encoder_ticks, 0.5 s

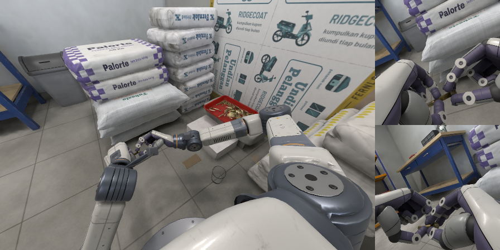R joints 63 58 -96 115 62 22 64, 465 -37 416, -10 96 -25, 90 20 40, 5, tips 15 36 124, 23 54 125, 6 58 126, -10 41 61, -21 40 55. L joints 21 3 -47 131 -23 -99 53, 471 -2 401, 37 -20 -91, -92 -18 -34, 0, tips 18 -34 107, 20 -50 108, 7 -45 63, -10 -43 56, -22 -41 51. Torso joints 117. Base. Head -32 44. Camera 120 -43 833, 61 -38 -69, -53 -85 0
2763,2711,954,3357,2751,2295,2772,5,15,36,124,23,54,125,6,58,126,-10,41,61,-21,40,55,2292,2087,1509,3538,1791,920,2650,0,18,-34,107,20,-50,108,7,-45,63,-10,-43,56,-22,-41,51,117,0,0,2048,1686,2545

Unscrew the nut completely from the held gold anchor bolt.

2774,2634,915,3194,2489,2591,2699,0,15,40,123,23,53,125,6,54,124,-10,41,62,-21,40,55,2291,2088,1509,3537,1791,922,2651,0,20,-46,102,23,-36,96,7,-45,63,-11,-43,56,-21,-41,51,118,0,0,2048,1686,2545
